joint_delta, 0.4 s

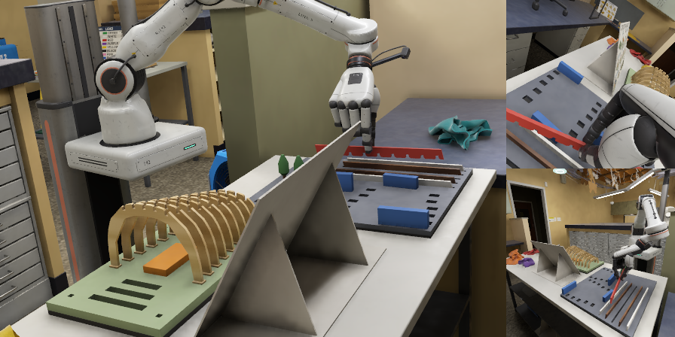R joints -35 46 74 -67 88 99, 687 251 113, 9 -2 -100, 31 -95 5, 0, tips 22 56 177, 23 78 178, 9 64 89, -14 60 79, -31 60 72. Torso joints 484. Base. Camera 1503 -1082 575, -64 70 -31, 76 65 -10

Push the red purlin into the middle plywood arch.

R570337724493315458500t501510497i502491497m500500500r500500499l500500500 B500500500
